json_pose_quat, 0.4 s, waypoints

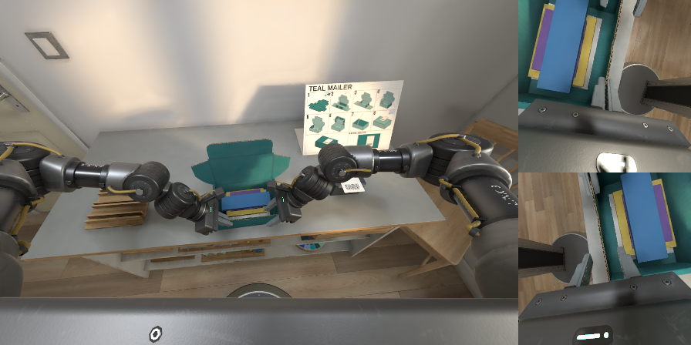R 394 -33 71, -7 54 -84, 99 14 0, 46. L 377 104 59, 7 -54 -84, -99 -13 0, 3. Base. Head 0 53. Camera 125 1 664, 61 0 -80, 0 -100 0
{"right": {"position": [0.394, -0.033, 0.071], "rotation": [0.214, -0.629, -0.723, -0.188], "gripper": 0.046}, "left": {"position": [0.377, 0.104, 0.059], "rotation": [0.190, 0.721, -0.631, 0.214], "gripper": 0.003}, "base": [0.000, 0.000, 0.000], "head": [0.002, 0.919]}

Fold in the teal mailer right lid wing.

{"right": {"position": [0.431, -0.087, 0.117], "rotation": [0.253, -0.620, -0.710, -0.219]}, "left": {"position": [0.377, 0.103, 0.059], "gripper": 0.000}}
